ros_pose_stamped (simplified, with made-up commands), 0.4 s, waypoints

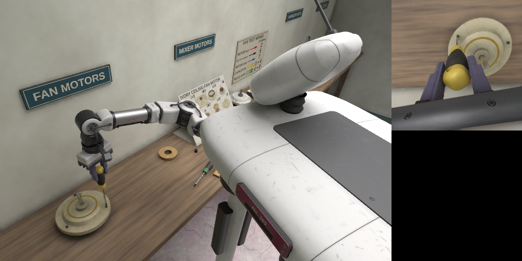R 556 423 232, 1 0 -100, -56 83 0, 33. Base. Camera -200 433 919, 73 -38 -57, -43 -90 5
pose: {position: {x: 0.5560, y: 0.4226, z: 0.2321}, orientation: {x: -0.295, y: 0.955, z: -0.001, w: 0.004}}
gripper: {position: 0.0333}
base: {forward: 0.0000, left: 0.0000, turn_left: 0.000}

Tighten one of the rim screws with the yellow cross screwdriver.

pose: {position: {x: 0.5563, y: 0.4235, z: 0.2243}, orientation: {x: -0.434, y: 0.901, z: -0.001, w: 0.005}}
gripper: {position: 0.0236}
